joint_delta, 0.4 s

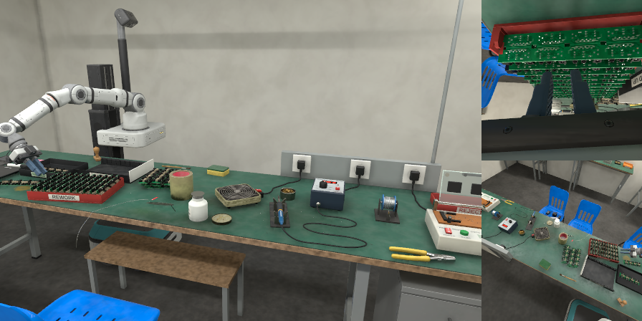R joints 103 72 44 45 78 -123, 50 -735 86, 70 -5 -71, -3 99 -11, 20. Torso joints 466. Base. Camera 1226 -1849 569, -25 92 -30, 97 26 0

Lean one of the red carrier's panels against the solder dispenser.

R486417646476370616500 B500500500
